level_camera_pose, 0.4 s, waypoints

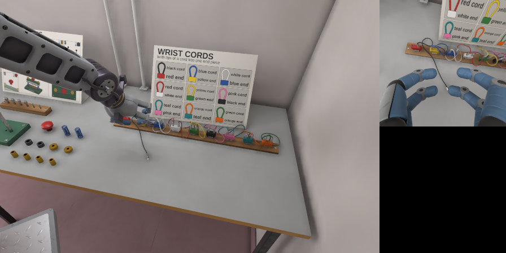R -169 480 562, 16 86 49, 99 -14 -6, 34, tips 19 -17 131, 18 33 132, -18 17 131, -18 -18 131. Camera 622, 2 67 74, 100 -3 0
R458620390516586549599486494034t500500500i500500500m500500500r500500500

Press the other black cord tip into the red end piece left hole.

R465624380503600508595494530030i500496499m500501500r500499500
